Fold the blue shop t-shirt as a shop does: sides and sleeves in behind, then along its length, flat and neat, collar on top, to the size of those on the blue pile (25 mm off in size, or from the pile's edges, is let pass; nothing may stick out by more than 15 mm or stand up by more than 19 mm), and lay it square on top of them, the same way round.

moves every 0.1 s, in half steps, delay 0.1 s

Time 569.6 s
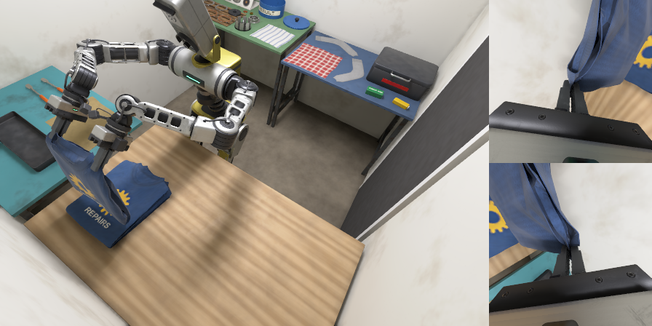C553 R361668387456561434466421449006e361653489 L403668359456562435534579551005e497652390

R480504470 L480504470e491498504
R481504472497500503500 L481504472497500503500
R479506472497500503500 L481506472497500503500
R478506470497500503500 L480506470497500503500
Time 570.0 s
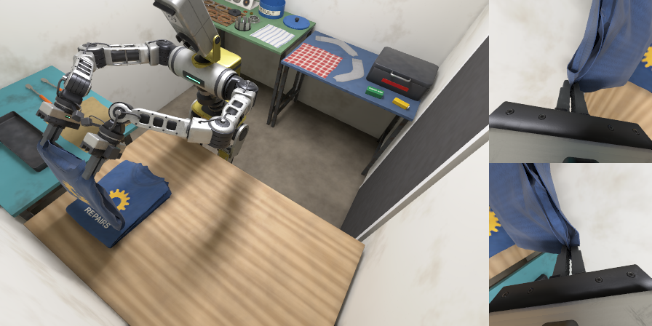C553 R357669380455559433467419451006e363655485 L399670352455559433533581549005e494653391

R480506470497500503500 L480506470497500503500
R481506472495500503500 L480506470497500503500
R481506472 L481506472497500503500
R484506475 L482506478
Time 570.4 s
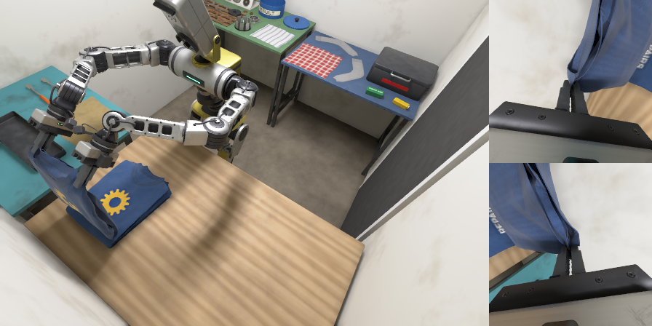C553 R352671374454556432469417453006e366656481 L394671345454557432532582547005e490655392

R487506481 L487506481
R488506484 L487506483
R488506484 L490506484
R489506482 L488506484
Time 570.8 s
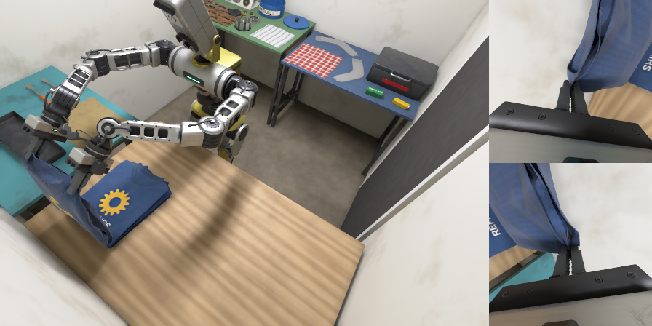C553 R349673369454556432468417453006e368658477 L391673341454556432532583547005e486656393

R488506484 L490506484
R493506487 L491506488
R494504493 L494504491
R497504495 L497504495
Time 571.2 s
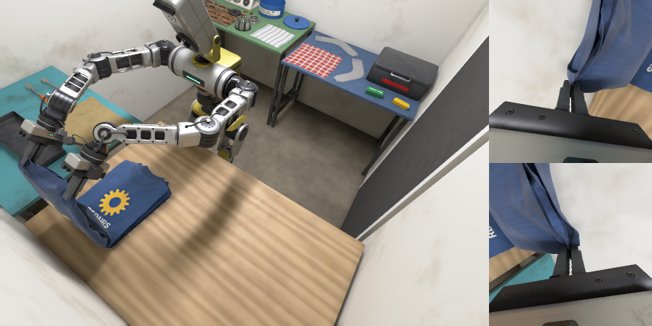C553 R348674366454556432469417453006e371658474 L389674338454556432532583547005e483657395

R497504495498500500500 L497504497
L497502497
hold
R500500500
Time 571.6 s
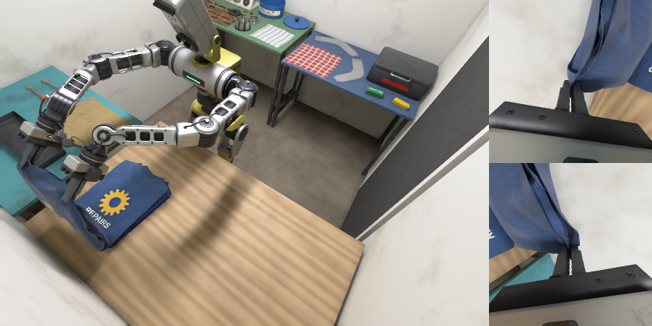C553 R347675365454556431469417454006e371659474 L389675337454556431532583546005e482658395

hold
hold
hold
hold
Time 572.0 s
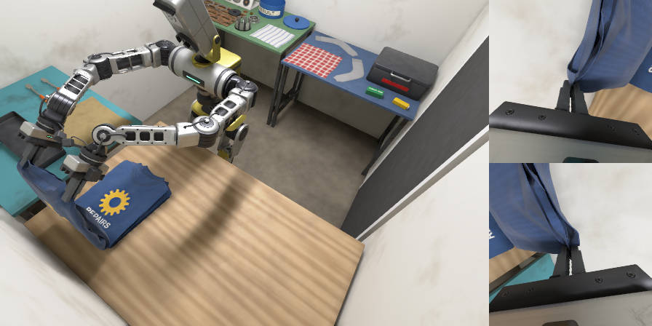C553 R347675365454556431469417454006e371659474 L389675337454556431532583547005e482658395

L502498501
hold
hold
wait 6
R499506502 L498506500
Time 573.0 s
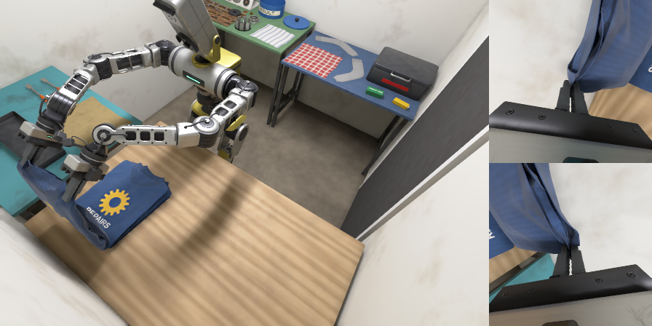C553 R347675365454556431469417454006e371659474 L389675337454556431532583547005e482658395

R497512503 L497514503499500502500
R497516503 L495516503
R499514502 L496516501
R501512504 L499514502
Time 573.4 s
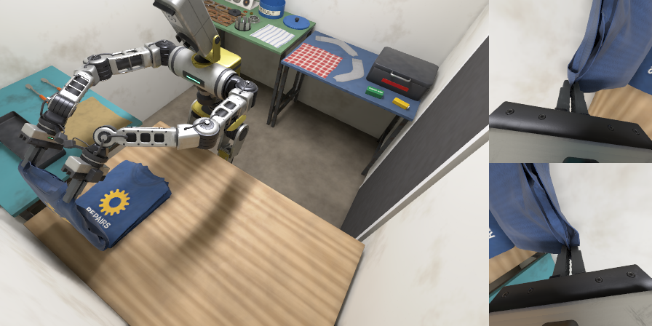C553 R346678366454556431469417454006e370660474 L388677338453555431531583546005e482659395

R501512504 L501512504
R501512504 L503512503
R503512503 L503512503
R506510507502500500500 L505510505
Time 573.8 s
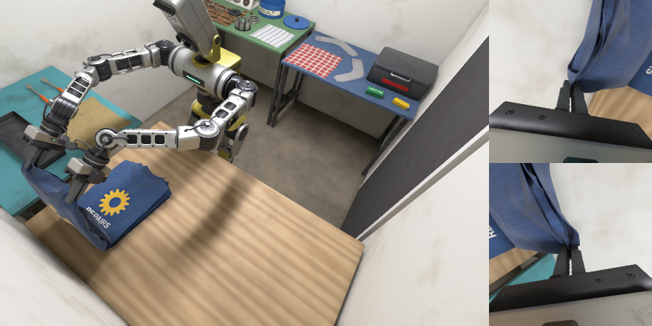C553 R347681366454556431469417454006e369662475 L388681338453555431531583546005e483661394

R507508511 L508508508502498500500
R507508511502500500500e493494512 L509508510
R507508513 L507508513502500500500
R512506516501500498500 L510510516501500498500
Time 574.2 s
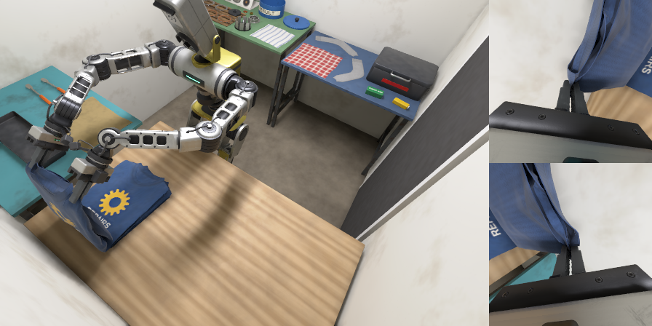C553 R348682368454557432468418453006e368662477 L390682340454556431531583547005e484661394

R515510519503500497500 L515508519503500497500
R514510521503500497500 L516508521503500497500
R516512523506500499500 L516510523503500497500e519492493
R516514525505500497500 L516514523503500497500e521498493
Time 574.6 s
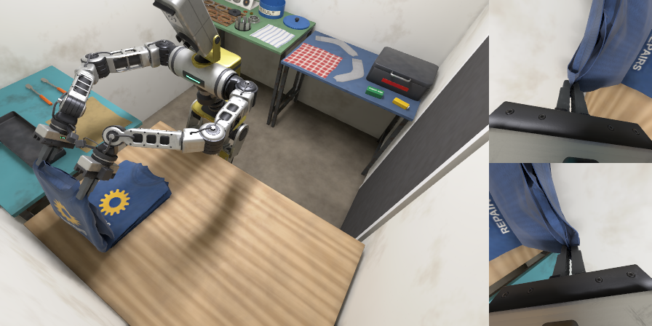C553 R351684373455559433467420451006e366662480 L392684345455559433533581549005e488662392

R519516526503500497500 L518516524506500499500e518506491
R519518526503500497500 L519520526506500499500e518508491
R519520526 L519520528503500497500e519502493
R518522524503500497500 L519522526
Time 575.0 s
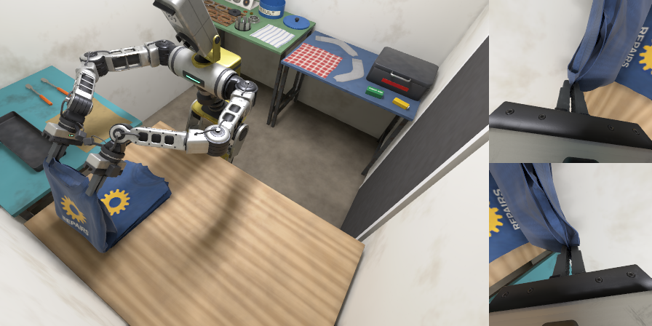C553 R355688378456562435465422448006e363663483 L396688350456562435534579551005e492662390

R516526525 L516524525502500500500
R518524524 L518526524
R516526525502500500500 L518526524502498500500
R516524525 L516526525501498498500
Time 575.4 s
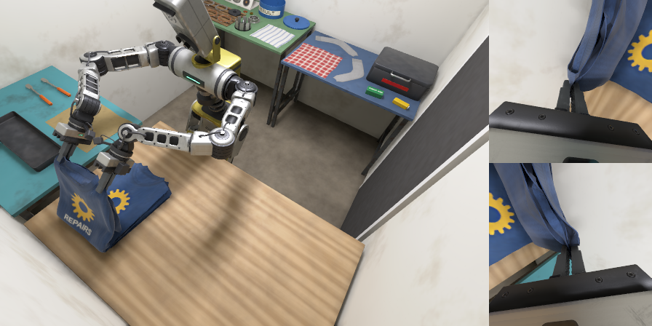C553 R359694384457564436464423447006e361665487 L400693356456563436535578552005e496664389

R516526525502500500500 L516526523501500498500
R518526524 L516524525502500500500
R518526524501500498500 L518524524502500500500
R518526524501500498500 L518526524
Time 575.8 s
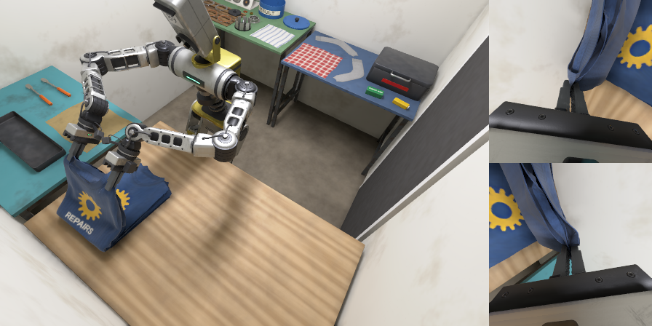C553 R363700390457565437464424446006e358668491 L404700362457564436536577553005e499667388

R516526523502500500500 L516526525502500500500
R516524521 L516524521
R515522519 L515522519
R513522519e495504514 L513522519
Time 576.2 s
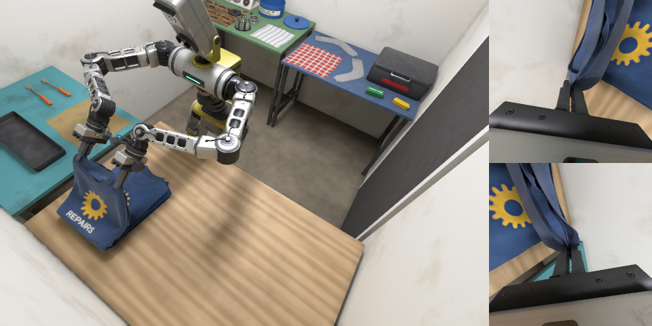C553 R366704395457565437464424446006e357670493 L407704366457565437536576554005e501669387

R513522519e497504511 L513522519
R513522519e498506507 L513522517
R513522517 L513524517
R506510509
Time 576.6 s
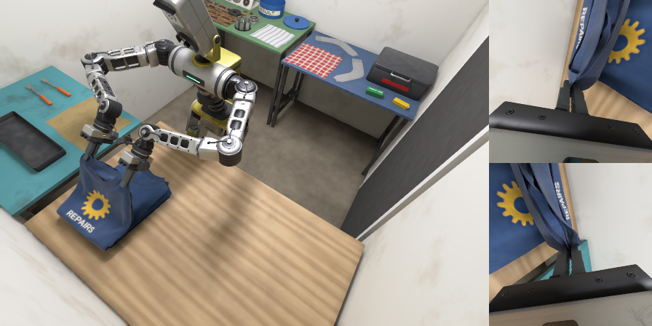C553 R369710399458565437463424446006e356672496 L410710371457565437536576554005e503672387

L503500503
R500502502
hold
hold
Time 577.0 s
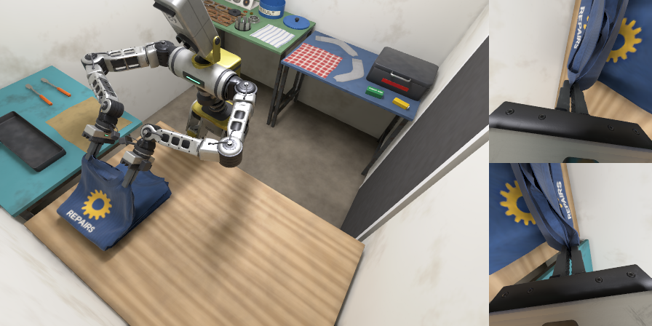C553 R369710400457565437463424446006e356672497 L410710372457565437536576554005e503672387

hold
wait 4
R506508509 L506508509
R512516516498500500500 L512516516
R516520521 L515520519498500500500
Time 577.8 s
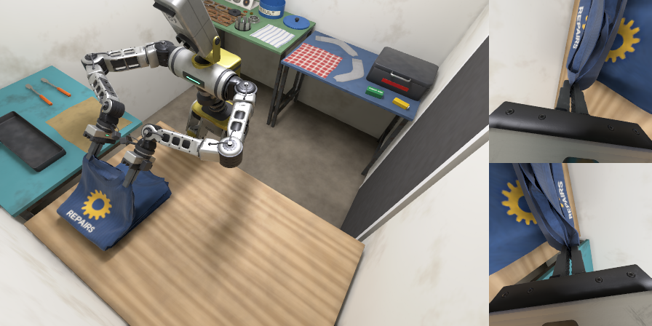C553 R370712401457565437464424446006e356673497 L411712373457565437536576554005e504672387

R516520521499500502500 L515520519
R513520519499500502500 L515520519498498500500
R513520519499500502500 L515520519499500502500e502506501
R515524519497500503500 L516522521497500503500
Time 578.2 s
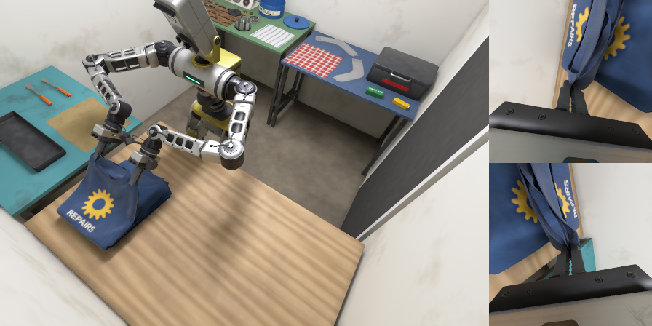C553 R373716405457564436464423447006e355675499 L414716377457564436536577553005e505675387

R515526519 L515526519497500503500
R513528519496500501500 L513528519497500503500
R513526519495500503500 L513526519497500503500
R516526521 L513526519497500503500
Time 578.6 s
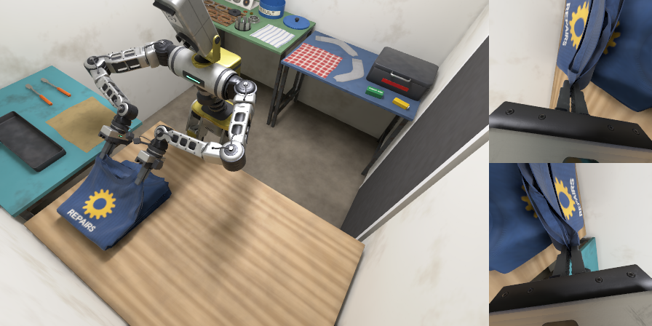C553 R376722410456561434466421449006e355679501 L417721381456561434534579551005e506678387

R515526519497500503500 L515526519497500503500
R513528519497500503500 L515528519497500503500
R513528519497500503500 L513526519497498503500
R513524517497498503500 L513526517497498503500
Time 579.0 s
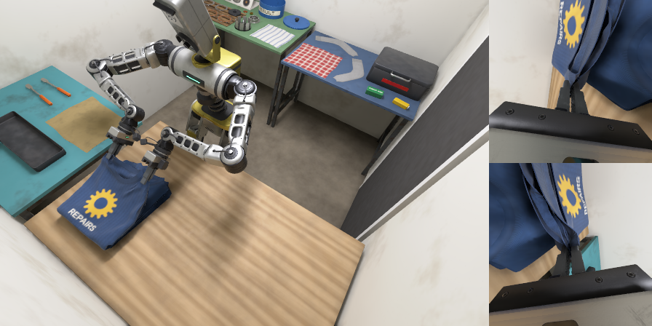C553 R379727414454558433467419452006e355683503 L420727386454559433533581548005e507682388

R510524514497500503500 L510522514495500503500
R509522512497500503500 L509524512
R511524512497500503500 L509524512497500503500
R510524514497500503500 L510522514495500503500
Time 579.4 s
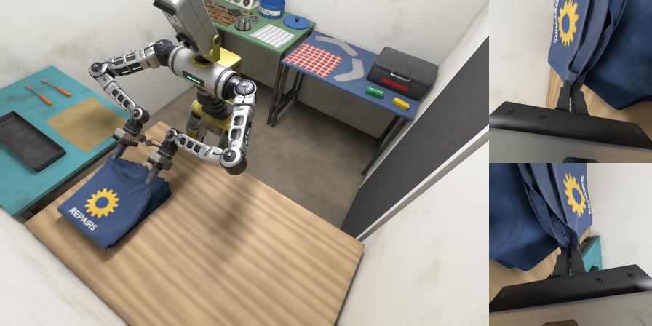C553 R381733417453556431469417454006e356687504 L422733389454556431531583546005e507686389

R510524514497500503500 L510522514495500503500e497510503
R509522512495500503500 L510524514497500503500
R509522512 L509522512497500503500
R509520512497500503500 L507522511497500503500
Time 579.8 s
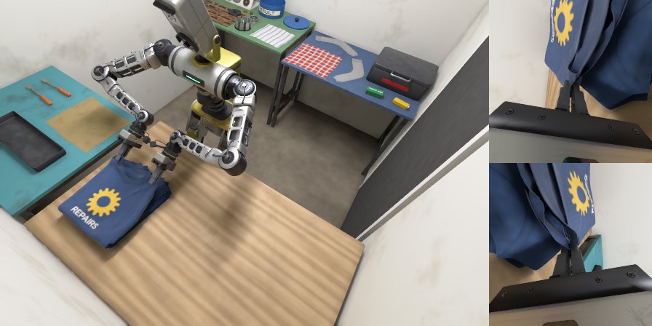C553 R383738420452552429471415456006e357691505 L424738392453553429530585543005e507689389

R507518511495500503500 L507520511497500503500
R506520509 L507518511497500503500
R506518509497500503500 L506516509497500503500
R505510505 L503510505
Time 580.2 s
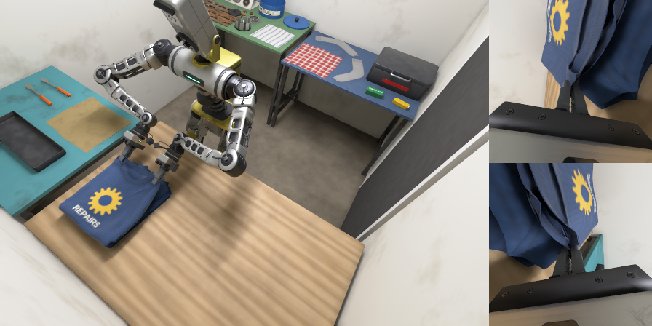C553 R384742422452550428472413459006e358694507 L426742394451550428528587541005e506693391

hold
R500500500
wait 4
R501504504497500503500 L502504501495500503500
R502508508493500506500 L505508505491500506500
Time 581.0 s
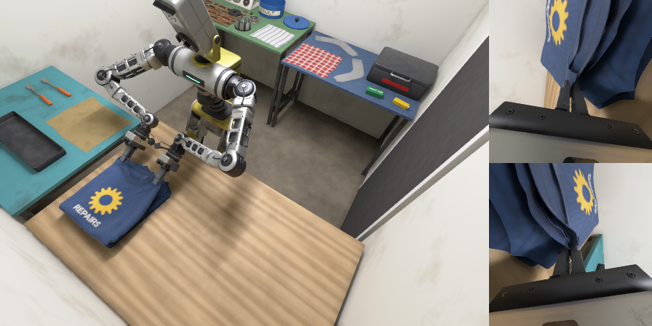C553 R385743423451549428473413459006e358696507 L426743395451549428528587541005e506694391

R504510509491500506500e504510501 L506512509490500509500
R504508507489500507500 L504510509490498509500
R504508507489500507500 L504510509491498506500
R504510509491500506500 L504508509491500506500
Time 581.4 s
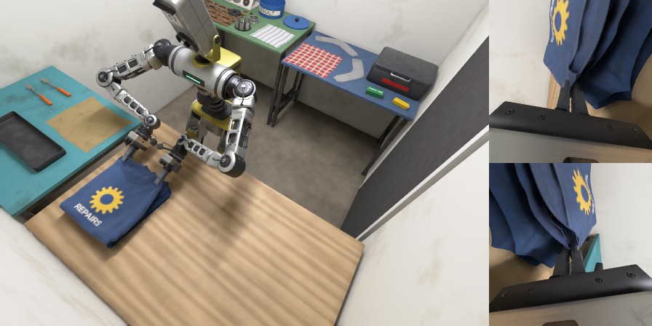C553 R385745424449542425477409465006e359698507 L427745396449541424523591534005e506697393

R504510509491500506500 L506508507491500506500
R504508507491500506500 L506508507491500506500
R504508507491500506500 L504508507491500506500
R506506507491500506500 L504508507491500506500
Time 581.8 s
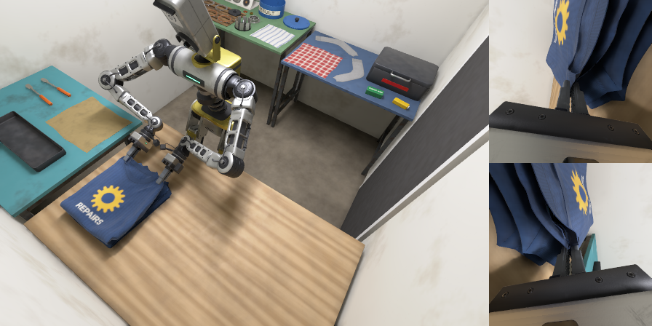C553 R386747426447533422481406472006e361702508 L428747398448533422519594528005e505702395

R506508507491500506500 L506508507489500507500
R506506507491500506500 L506506509491500506500
R504504507 L504504507495500505500
R503502505 L503502503
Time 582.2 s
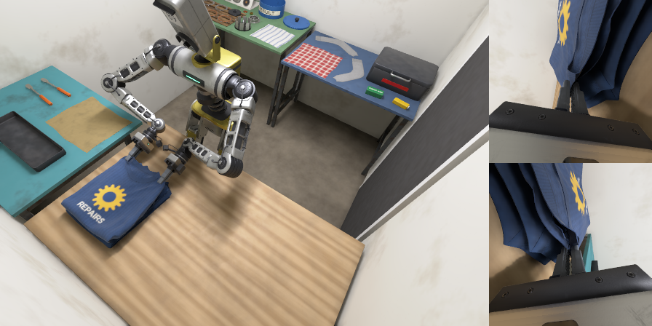C553 R387748428446527420485404478006e362704508 L429748400446526420515596522005e504704396

hold
hold
hold
R500498500 L500498500500500498510
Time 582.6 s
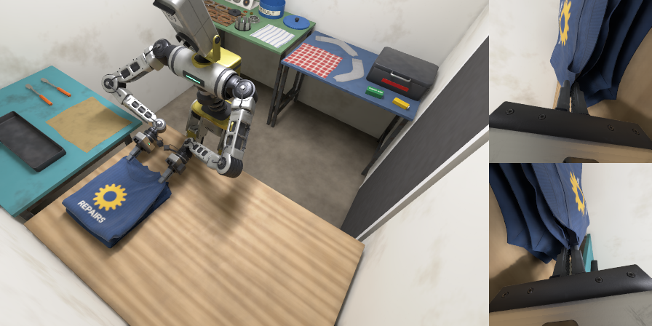C553 R388749428446526420485403478006e362705509 L429749400446525420514597521005e504705396

R498496500498500500508 L500496500500500498509
R498494499 L500494498
R500496498500502500508 L500494498500500500506
R500494498 L500494498
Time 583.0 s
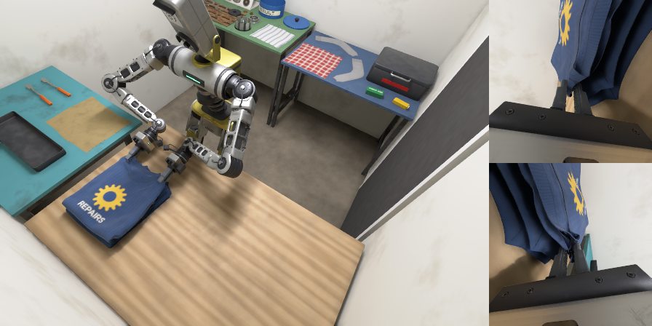C553 R387748428446526420486403479020e362705509 L429748400446526420515597521014e504704396

R500494500500500500506 L500494498502500500512
R498494499 L498494500
R500494498 L498494500e495494497
R503496503 L503496503e495494497
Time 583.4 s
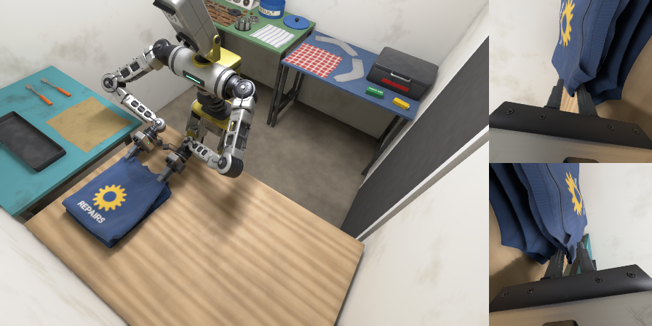C553 R387747428446526420485403479026e362704509 L429747400446527420515596522026e504703396

R507498511 L506498509
R510500514502500500500 L509500512
R509500512502500500503e500498498 L510500514501500498503
R509500512502500500500 L509500512
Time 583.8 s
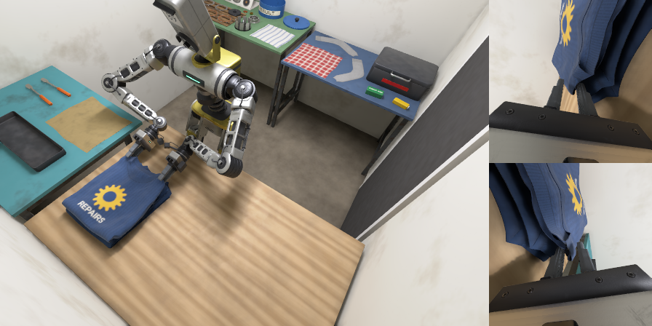C553 R389746430446526420485404478026e362705509 L430746402446527420515596522026e504703396

R509500510 L509500510
R509502512501500498500 L509500512502500500500
R510500514503500497500 L510500514503500497500
R510500514503500497500 L510502514503500497500
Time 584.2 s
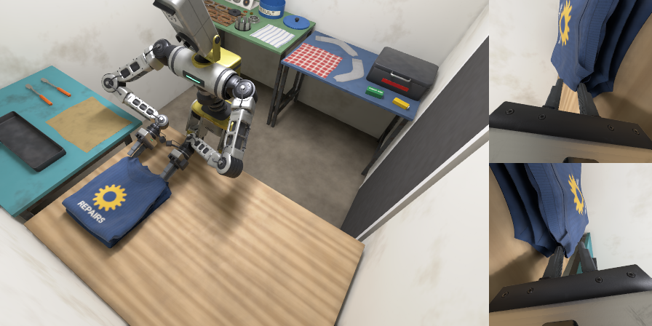C553 R391746433446528420484404477029e362705510 L432746404447529420516596524029e504704396

R509502512503500497500 L510502514503500497500
R509502512503500497500 L509500512503500497500
R510500514503500497500 L509500512503500497500
R508500515505500497500 L509500512505500497500
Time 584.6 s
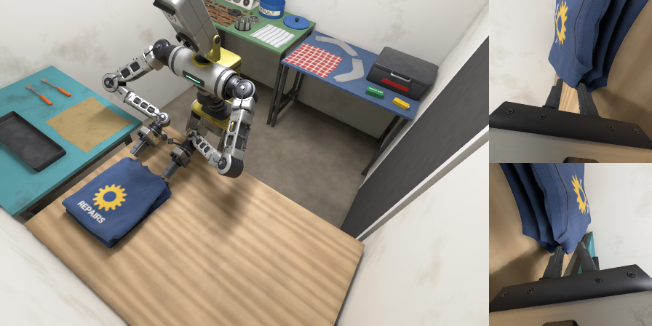C553 R393746436447532421482405474029e362705511 L435746408447532421519595526029e505705396

R508500515 L510500514
R509500512505500497500 L509500512505500497500
R509500512507500496500 L507500513507500496500
R509500510507500494500 L507500513507500494500
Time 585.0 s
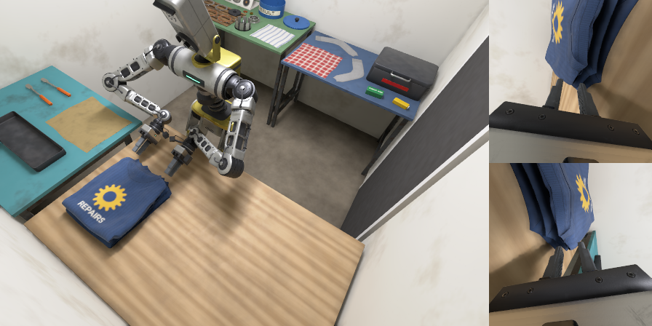C553 R394746439448536423480407470029e361705512 L436746410448536423521593530029e505705397

R509500510507500494500 L507502513507500494500
L504500507
R500500502 L502500501
hold
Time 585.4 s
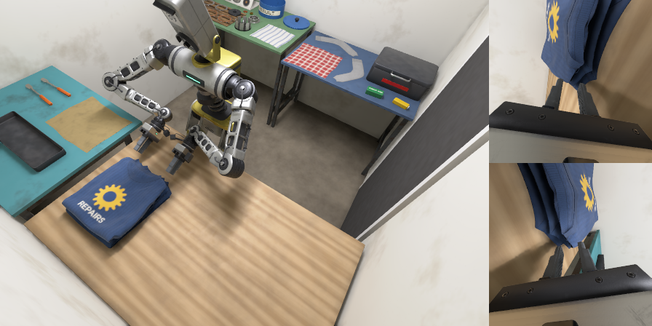C553 R396746441449540424477408467029e361705513 L437746412449541424523591534029e506706397

hold
R497484497505500497506e492486492 L497484497505500497506e498482492
R496468493511500493511 L495468495511500493511
R496462493512500491500 L494462493511500493500
R494462493512500491509 L496464491511500493509
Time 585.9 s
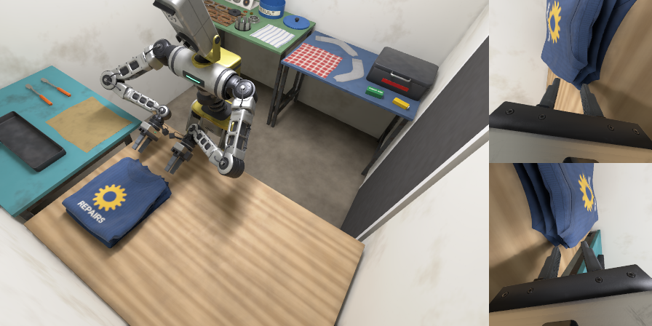C553 R395743440450544426475410463040e360702512 L437743412450545426525589537040e505703395

R482466486514500490500 L492466477514500490500
R470470479516500490509 L489470466516500488508
R465472476516500490500 L488472460516500488500
R467472475516500488509 L488472460517500487509
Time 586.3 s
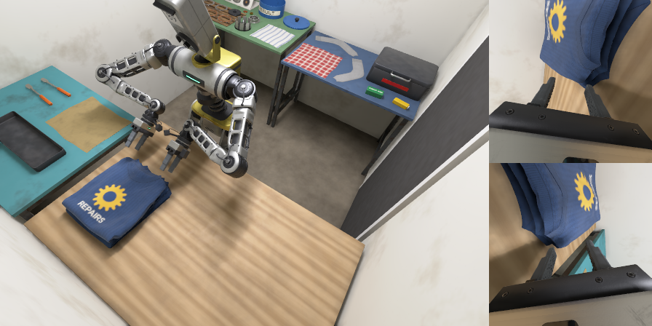C553 R392736437453556431469417454058e356695512 L435736407453556431531583546057e509696391

R468470477517500487500 L488470460518500489500
R468470477517500487508 L488470462516500490509
R466472478517500487500 L490472461516500488500
R465474476516500488505e493460496 L488472460517500487505e510462491
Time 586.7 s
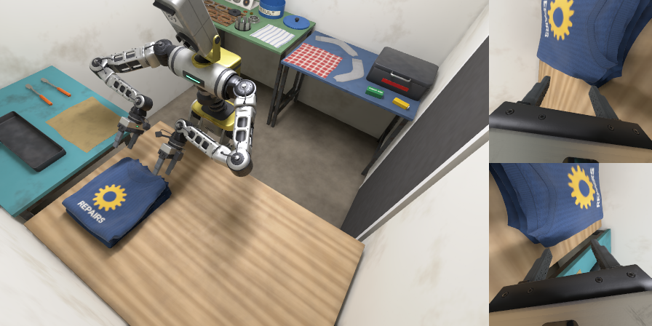C553 R384729431459568439462427443075e354686513 L433729398459568439538574556075e513688388

R464478472516500488500 L485478456517500487500e506464492
R463484468517500487505 L482484453516500490505e501472496
R463488466517500487500 L480488453516500490500
R463490466516500488505 L480490453516500488505
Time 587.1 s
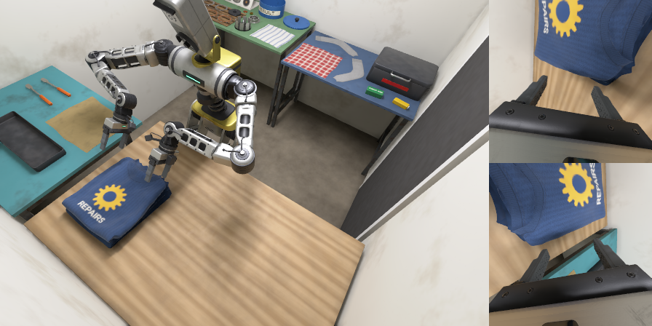C553 R376724424466580450455440434085e353677509 L430724387466580450544561566085e515680387

R461490467516500488500 L480488453516500488500
R461490467516500490505 L480488451516500488505
R463488466516500490500 L480488451516500490500
R463488466516500488505 L482490453516500490505
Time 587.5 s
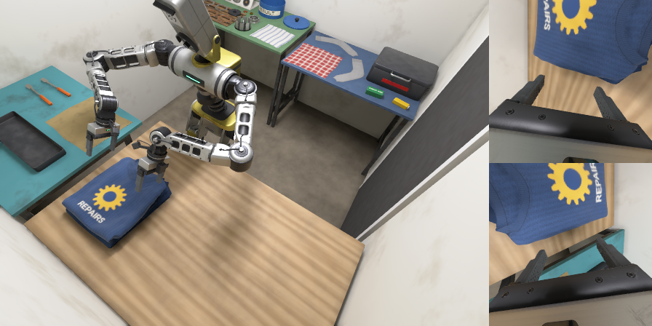C553 R368722416473588461451453427095e354675503 L426722377473588461549548573095e511677386

R463488466516500488500 L480488453516500488500
R464488470514500490500 L481490457516500488500
R479494481509500494500 L489492474
R492498494 L498496490
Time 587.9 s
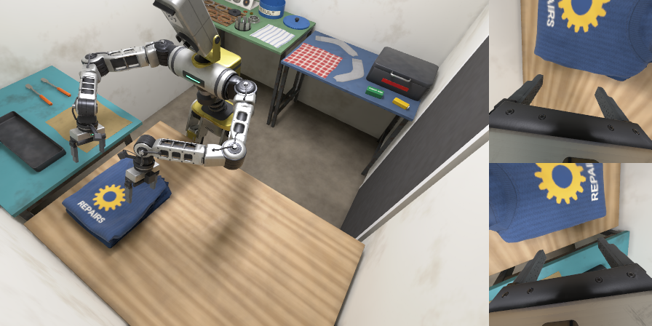C553 R361720410480593471448465422100e356673496 L422720368480594471552535577100e505675387

R500498500 L500500500500500500500
L500500500
hold
R497500497 L497500497498500500500
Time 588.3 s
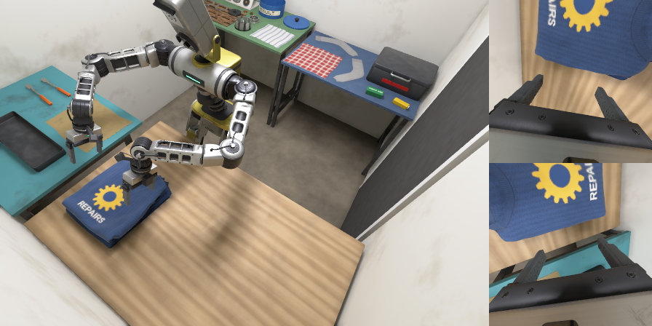C553 R360719409481594472448466422100e357673495 L422719367481594472553534578100e504674387

R488494478493500506500 L485494483491500506500
R477488458484500512503 L471488468484498510500
R473486451483500513500 L467486459483498513500
R473486451483500513500 L465486459483500513503
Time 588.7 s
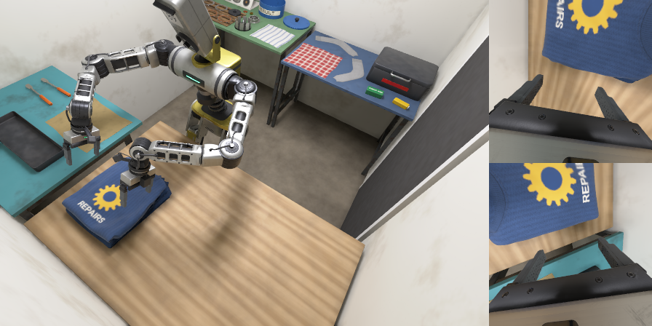C553 R357718403476591465450458425103e358673492 L418718362477591465550542575100e502674387

R473486451481500513500 L465486459483500513500
R473486451481500513500e507498486 L465486459481500513500
R473486449481500513500e508496484 L465486459481500513500
R473484449481500513500 L465486459481500513500
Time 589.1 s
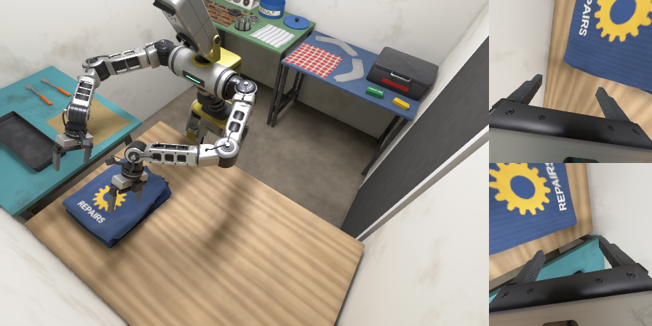C553 R352715393469584454453445431103e359673490 L412715354470583454547555569103e500674388

R473486451481500513500 L465486459481500515500
R474486453483500513500 L468486461483500515500
R479488458483500513500 L469488467483500513500e483498504
R483490463483500513500 L472490472482500511500
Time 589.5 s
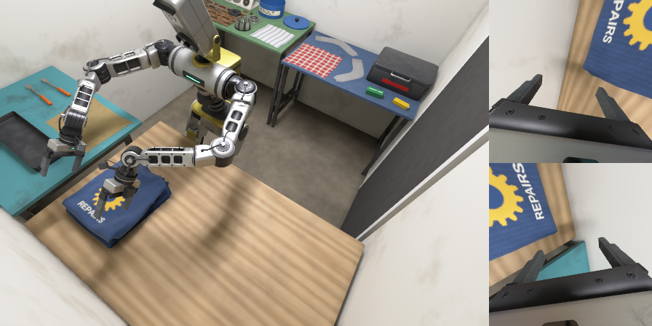C553 R346711381461572442460430440103e362674484 L403712344461572442540570560103e495675389

R484492467484500512500 L475488475484500512500
R484490469484500512500 L478490477484500512500
R486490468484500512500 L477490475484500512500
R486490468484500510500 L475492475484500510500
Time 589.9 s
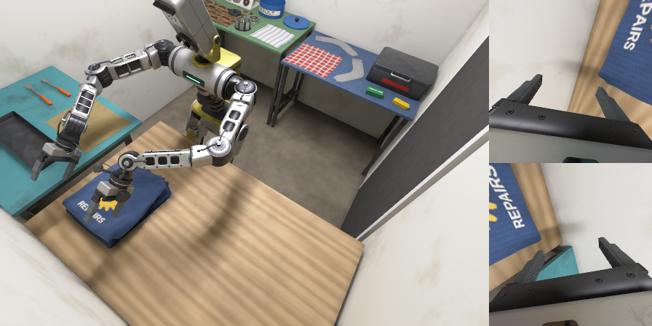C553 R343710374456562435466422448103e364675482 L399710339457562435534579551103e493676390

R484490467484500510500 L475490475484500510500
R484490467484500512500 L475490475484500512500
R486490468484500512500 L475490475484500512500
R488492470484500510500 L478492477484500510500
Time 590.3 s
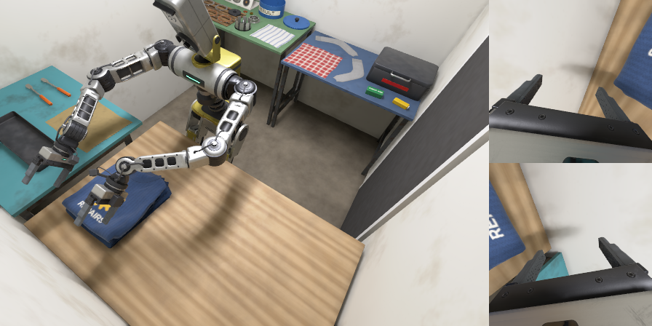C553 R339707366451548427473413460103e368678478 L393707332452548427527588540103e488678392

R491494482489500507500 L486494485491500506500
R497498495 L497498495497500503500
hold
hold
